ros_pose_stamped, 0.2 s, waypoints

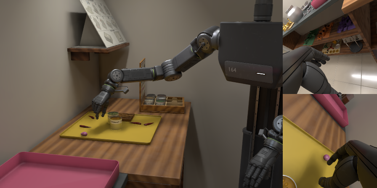R 410 -571 80, 8 -16 -98, 94 34 2, 18, tips 12 18 105, 13 60 106, 6 36 62, -8 34 56, -18 33 50. L 268 149 3, 0 1 -100, -98 18 0, 81, tips 13 10 103, 18 -89 104, 3 -90 105, -11 -90 102, -24 -88 86. Base. Camera 1141 583 521, -63 -74 -24, -76 65 0
right_pose: {position: {x: 0.4100, y: -0.5707, z: 0.0796}, orientation: {x: 0.573, y: 0.814, z: -0.042, w: 0.081}}
right_gripper: {position: 0.0177}
right_thumb: {thumb_x: 0.0121, thumb_y: 0.0182, thumb_z: 0.1047}
right_index: {index_x: 0.0129, index_y: 0.0605, index_z: 0.1059}
right_middle: {middle_x: 0.0057, middle_y: 0.0365, middle_z: 0.0621}
right_ring: {ring_x: -0.0084, ring_y: 0.0337, ring_z: 0.0557}
right_little: {little_x: -0.0183, little_y: 0.0327, little_z: 0.0498}
left_pose: {position: {x: 0.2678, y: 0.1490, z: 0.0034}, orientation: {x: -0.642, y: 0.767, z: 0.001, w: 0.003}}
left_gripper: {position: 0.0806}
left_thumb: {thumb_x: 0.0126, thumb_y: 0.0103, thumb_z: 0.1033}
left_index: {index_x: 0.0177, index_y: -0.0890, index_z: 0.1043}
left_middle: {middle_x: 0.0033, middle_y: -0.0895, middle_z: 0.1053}
left_ring: {ring_x: -0.0106, ring_y: -0.0901, ring_z: 0.1021}
left_little: {little_x: -0.0237, little_y: -0.0879, little_z: 0.0857}
base: {forward: 0.0000, left: 0.0000, turn_left: 0.000}

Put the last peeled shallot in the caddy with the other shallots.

right_pose: {position: {x: 0.4695, y: -0.5682, z: 0.0785}, orientation: {x: 0.481, y: 0.869, z: -0.052, w: 0.104}}
right_gripper: {position: 0.0181}
right_thumb: {thumb_x: 0.0123, thumb_y: 0.0179, thumb_z: 0.1047}
right_index: {index_x: 0.0129, index_y: 0.0604, index_z: 0.1059}
right_middle: {middle_x: 0.0057, middle_y: 0.0365, middle_z: 0.0615}
right_ring: {ring_x: -0.0084, ring_y: 0.0339, ring_z: 0.0554}
right_little: {little_x: -0.0180, little_y: 0.0329, little_z: 0.0493}
left_pose: {position: {x: 0.2678, y: 0.1490, z: 0.0033}, orientation: {x: -0.642, y: 0.767, z: 0.001, w: 0.002}}
base: {forward: 0.0000, left: 0.0001, turn_left: 0.000}
